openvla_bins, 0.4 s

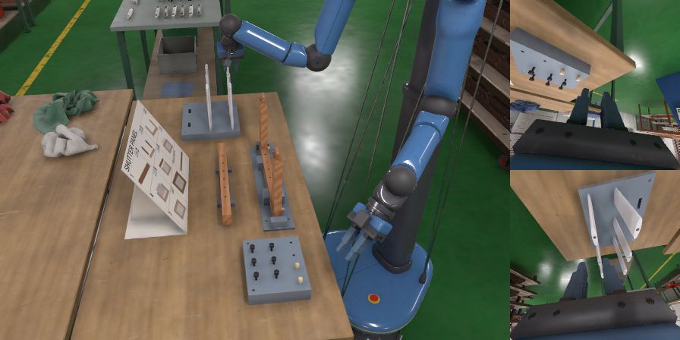R -93 -398 1726, -4 41 91, -99 8 -8, 30. L 232 209 1134, -55 82 16, 52 49 -70, 24. Base. Camera 982, -2 -81 -59

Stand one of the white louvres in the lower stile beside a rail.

128 128 128 128 128 128 81 128 128 128 128 128 128 66 128 128 128
